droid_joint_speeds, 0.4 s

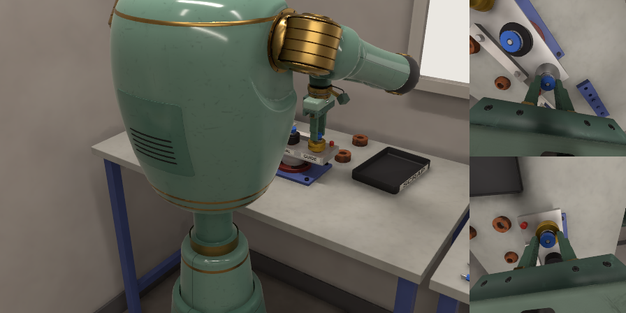R joints 68 19 -91 89 98 -98 9, 424 -54 148, 0 0 -100, -100 -4 0, 36. L joints 58 29 -76 96 95 -108 137, 423 123 149, 0 0 -100, -63 78 0, 26. Torso joints 500. Base. Camera -816 -722 798, 70 55 -46, 61 -79 -3

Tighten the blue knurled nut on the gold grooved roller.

[0.03, 0.00, -0.06, -0.01, 0.00, 0.05, 2.00, 1.00, -0.04, 0.00, 0.04, 0.00, -0.03, -0.02, -2.02, 1.00, 0.002, 0.000, 0.000, 0.000]
